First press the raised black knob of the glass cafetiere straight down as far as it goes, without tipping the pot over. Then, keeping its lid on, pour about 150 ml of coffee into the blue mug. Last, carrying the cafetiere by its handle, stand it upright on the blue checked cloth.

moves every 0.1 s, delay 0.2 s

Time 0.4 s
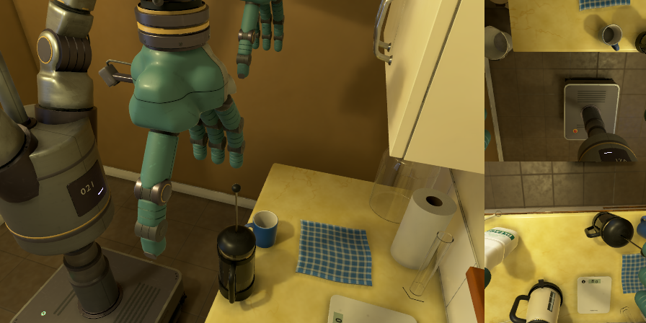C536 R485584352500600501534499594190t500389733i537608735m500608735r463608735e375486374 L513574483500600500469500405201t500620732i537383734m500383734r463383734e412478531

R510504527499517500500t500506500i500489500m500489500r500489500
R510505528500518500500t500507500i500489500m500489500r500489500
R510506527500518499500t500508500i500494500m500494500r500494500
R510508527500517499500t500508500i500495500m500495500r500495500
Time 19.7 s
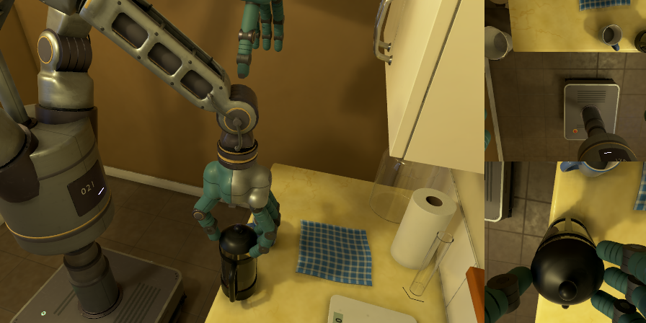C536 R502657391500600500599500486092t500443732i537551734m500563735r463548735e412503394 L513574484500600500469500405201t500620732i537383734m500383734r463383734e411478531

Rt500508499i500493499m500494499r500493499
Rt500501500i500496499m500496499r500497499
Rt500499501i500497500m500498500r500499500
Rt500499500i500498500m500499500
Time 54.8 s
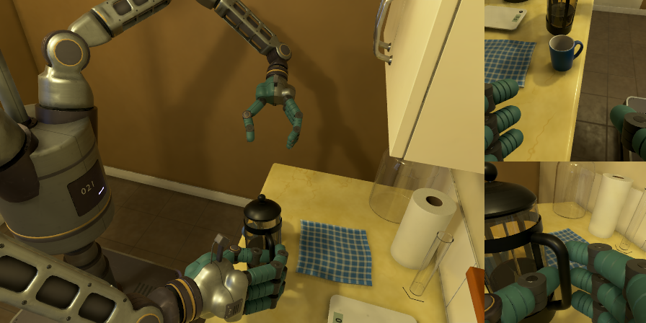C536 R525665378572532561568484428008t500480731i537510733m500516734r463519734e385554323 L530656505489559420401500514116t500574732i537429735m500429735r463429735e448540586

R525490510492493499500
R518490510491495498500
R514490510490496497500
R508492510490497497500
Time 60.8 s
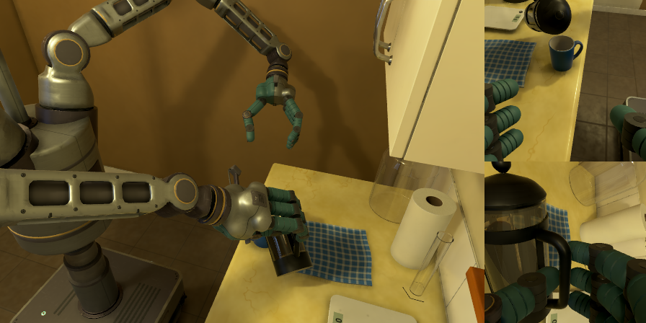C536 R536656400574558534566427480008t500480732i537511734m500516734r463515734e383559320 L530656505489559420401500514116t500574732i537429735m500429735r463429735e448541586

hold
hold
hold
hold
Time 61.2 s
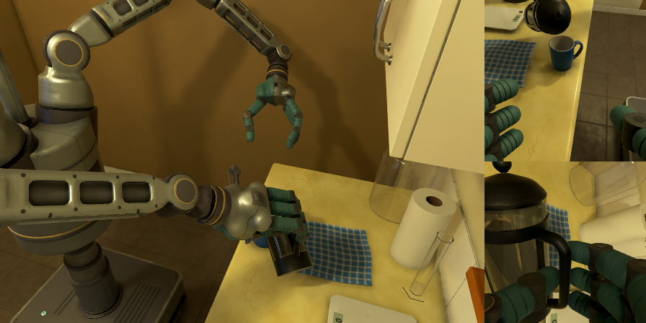C536 R536656400574558534566427480008t500480732i537511734m500516734r463515734e383559320 L530656505489559420401500514116t500574732i537429735m500429735r463429735e448541586

hold
hold
hold
hold
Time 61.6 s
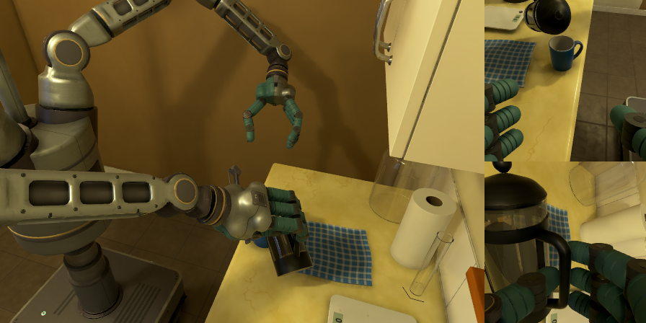C536 R536656400574558534566427480008t500480732i537511734m500516734r463515734e383559320 L530656505489559420401500514116t500574732i537429735m500429735r463429735e448541586

hold
hold
R497496500498499500500
R497495501496498499500i500498500
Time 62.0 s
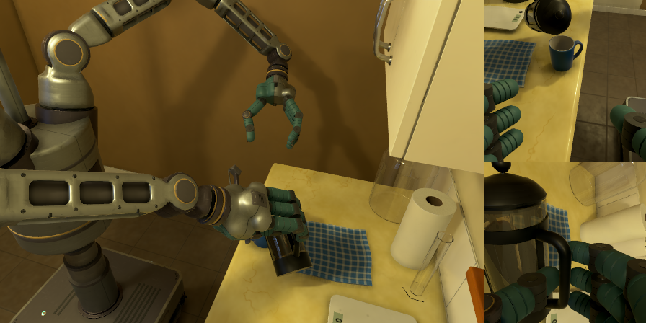C536 R536656400574558534566427480008t500480732i537511734m500516734r463515734e383559320 L530656505489559420401500514116t500574732i537429735m500429735r463429735e448541586

R497494502495498499500
R497494502495498499500e506495505
R497494502495498499500
R497495501495497499500
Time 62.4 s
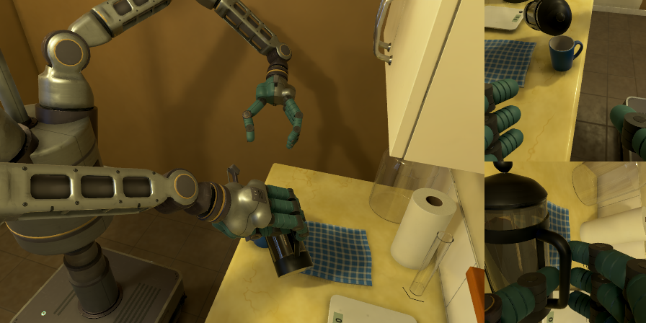C536 R536656400574559532565425486008t500480732i537512735m500516734r463515734e384557321 L530656505489559420401500514116t500574732i537429735m500429735r463429735e448541586

R497494502495497499500
R497494501495498500500
R496494502496499500500
R496494502497500499500
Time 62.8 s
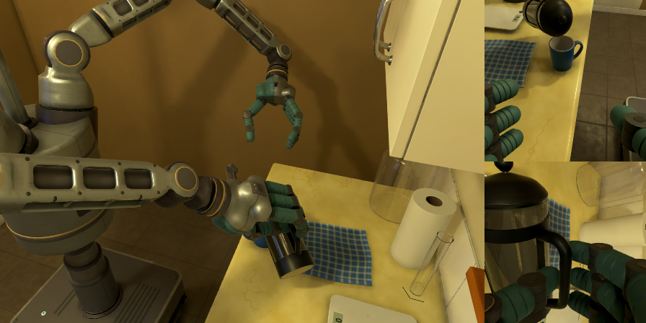C536 R536655401574560530564424495008t500480732i537512735m500516734r463515734e385554323 L530656505489559420401500514116t500574732i537429735m500429735r463429735e448541586

R496494502497500499500
R497495502498500499500
R497494502498500499500
R497495503498500499500i500497498r500491496
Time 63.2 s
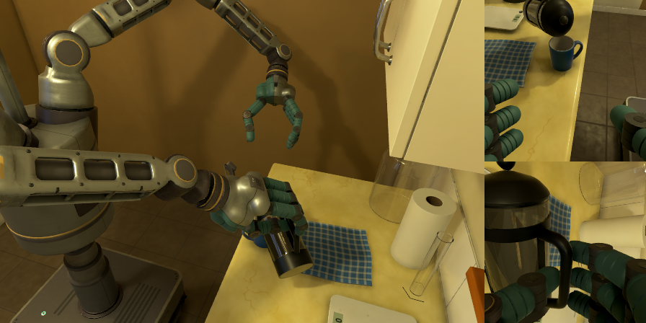C536 R535654402574561527564423499008t500480732i537512735m500516734r463514733e385553323 L530656505489559420401500514116t500574732i537429735m500429735r463429735e448541586

R497494502498500499500
R497494503498499499500
R497495501498499499500
R497496501
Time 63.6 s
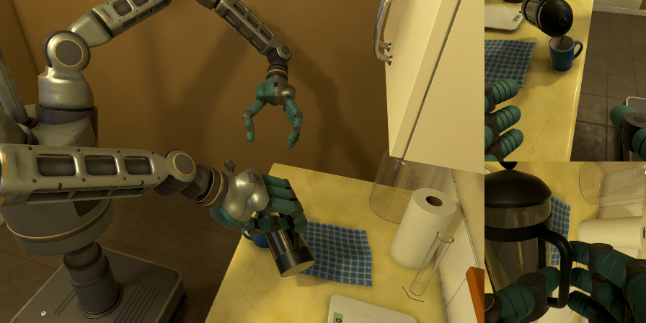C536 R535653403575561525563422501008t500480731i537511734m500516734r463514733e386554323 L530656505489559420401500514116t500574732i537429735m500429735r463429735e448541586

R497496500499500499500
R497496500
R497496500
R497496500
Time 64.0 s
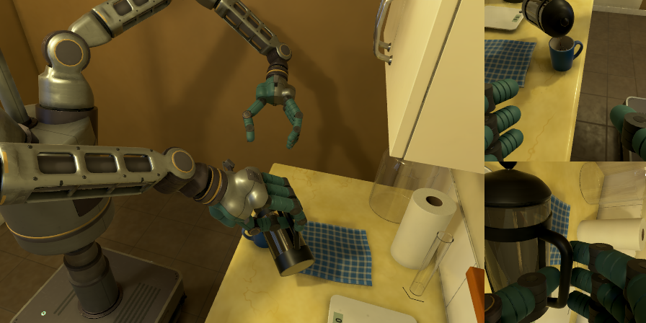C536 R535653403576561524562422504008t500480731i537511734m500516734r463514733e386554323 L530656505489559420401500514116t500574732i537429735m500429735r463429735e448541586

R497495500499500499500e503507500
R497495500e503507500
R497496501499500499500e503503501
Re504502502
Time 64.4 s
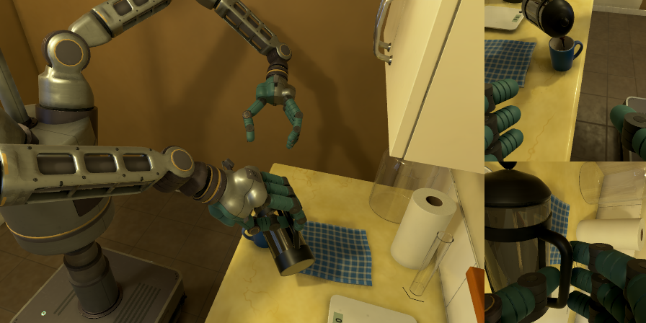C536 R535653404576561523562421504008t500480731i537511734m500516734r463514733e386555323 L530656505489559420401500514116t500574732i537429735m500429735r463429735e448541586

R497496501
R497495500499500500500
hold
R498495500499500499500
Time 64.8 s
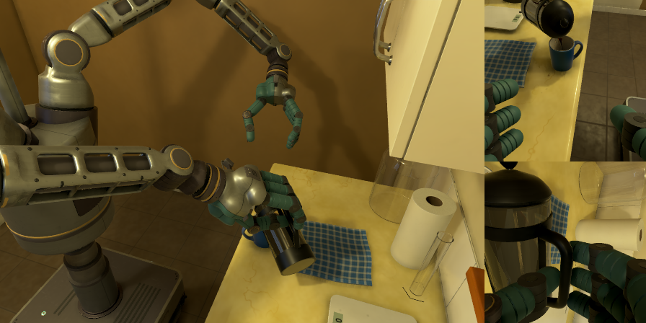C536 R534652404576560523561421505008t500480731i537511734m500516734r463514733e386556322 L530656505489559420401500514116t500574732i537429735m500429735r463429735e448541586

hold
hold
Rt500518492i500497499r500493497
hold
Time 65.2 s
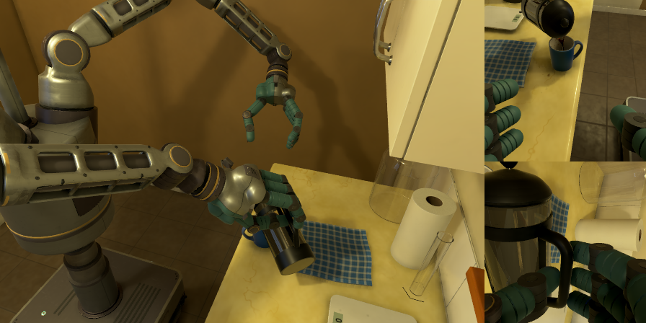C536 R534652404577560522561421506008t500480731i537511734m500516734r463514733e386556323 L530656505489559420401500514116t500574732i537429735m500429735r463429735e448541586

hold
R497496500
hold
hold
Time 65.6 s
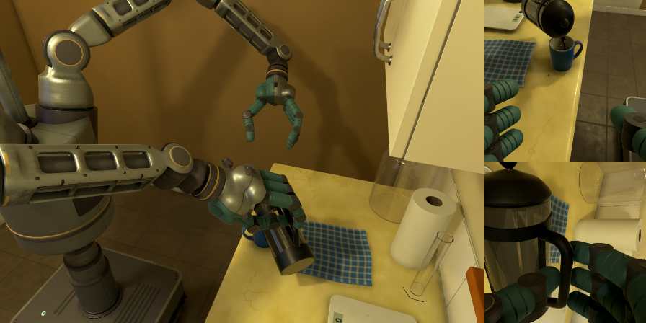C536 R534652404577560522561421506008t500480731i537512734m500516734r463514733e386556323 L530656505489559420401500514116t500574732i537429735m500429735r463429735e448541586

R498497499
hold
hold
hold
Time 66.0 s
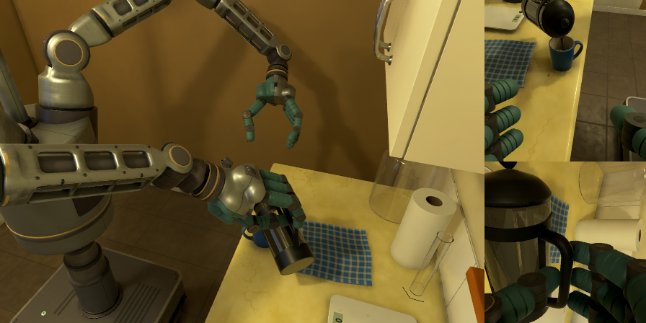C536 R534652405577560522561421506008t500480731i537512734m500516734r463514733e386556323 L530656505489559420401500514116t500574732i537429735m500429735r463429735e448541586

hold
hold
hold
hold
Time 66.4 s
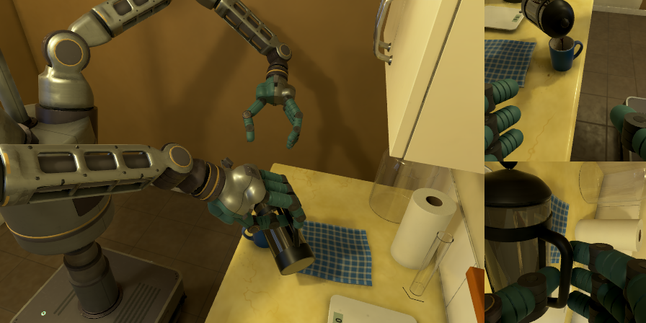C536 R534652405577560522561421506008t500480731i537512734m500516734r463514733e386556323 L530656505489559420401500514116t500574732i537429735m500429735r463429735e448541586

hold
hold
hold
hold
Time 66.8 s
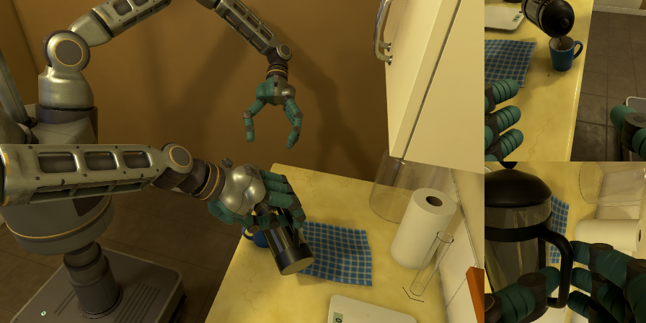C536 R534652405577560522561421506008t500480731i537512734m500516734r463514733e386556323 L530656505489559420401500514116t500574732i537429735m500429735r463429735e448541586

hold
hold
hold
hold
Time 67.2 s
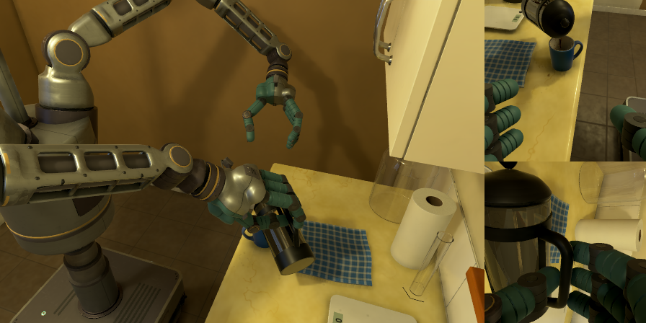C536 R534652405577560522561421506008t500480731i537512734m500516734r463514733e386556323 L530656505489559420401500514116t500574732i537429735m500429735r463429735e448541586

hold
hold
hold
hold
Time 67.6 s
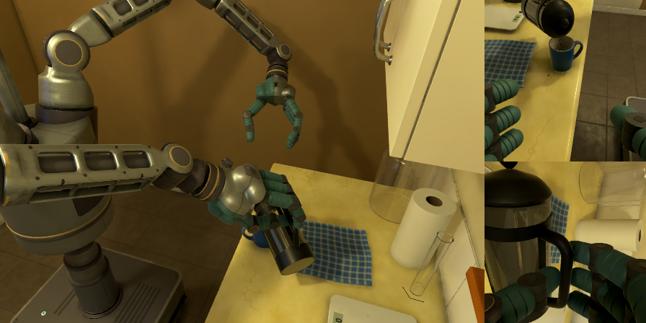C536 R534652405577560522561421506008t500480731i537512734m500516734r463514733e386556323 L530656505489559420401500514116t500574732i537429735m500429735r463429735e448541586

hold
hold
hold
hold
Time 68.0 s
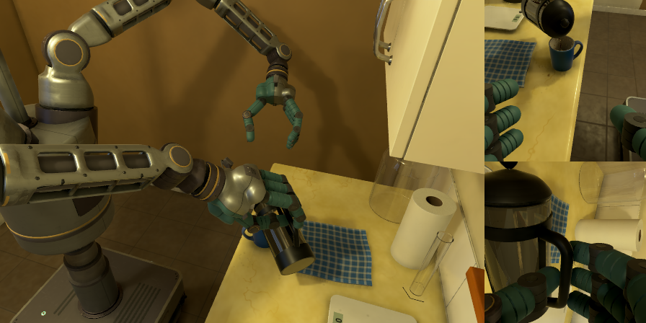C536 R534652405577560522561421506008t500480731i537512734m500516734r463514733e386556323 L530656505489559420401500514116t500574732i537429735m500429735r463429735e448541586

hold
hold
hold
hold
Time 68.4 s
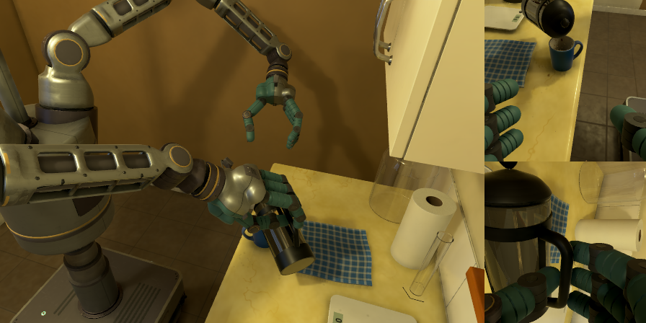C536 R534652405577560522561421506008t500480731i537512734m500516734r463514733e386556323 L530656505489559420401500514116t500574732i537429735m500429735r463429735e448541586

hold
hold
hold
hold
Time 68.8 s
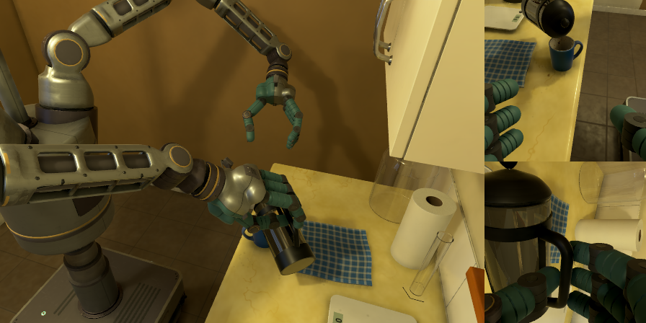C536 R534652405577560522561421506008t500480731i537512734m500516734r463514733e386556323 L530656505489559420401500514116t500574732i537429735m500429735r463429735e448541586

hold
hold
hold
hold
